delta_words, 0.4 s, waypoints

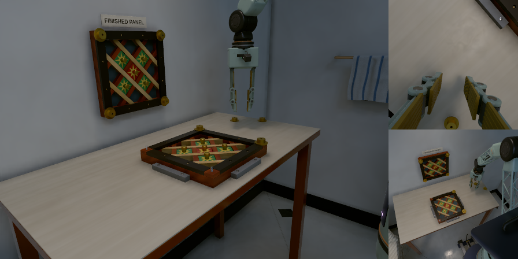R 197 252 1155, 0 100 -2, -100 0 5, 46. Base. Camera 359, -1 29 96, 100 3 0

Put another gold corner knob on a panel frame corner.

R left 6 down 2 away 100 tipaway 1 ccw 34 B500500500
